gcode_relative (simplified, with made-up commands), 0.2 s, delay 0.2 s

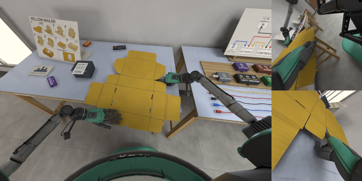R 550 -272 770, 35 -2 -94, 40 91 13, 0, tips 33 78 95, 27 144 97, 5 40 64, -10 37 59, -22 37 54. L 332 156 731, 19 -21 -96, 17 97 -18, 29, tips 56 -103 74, 27 -144 97, 5 -151 105, -17 -145 97, -40 -123 85. Base. Head -5 50. Camera 109 -7 1337, 58 -6 -81, -9 -100 1

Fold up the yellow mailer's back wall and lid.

T1 G91 G1 X0.0 Y0.0 Z0.0 A0.0 B0.0 C0.0 S0.2
T2 G91 G1 X10.4 Y-14.1 Z17.2 A-0.7 B1.1 C6.5 S28.6
T2 M100 (middle) -0.1 -0.6 -1.0
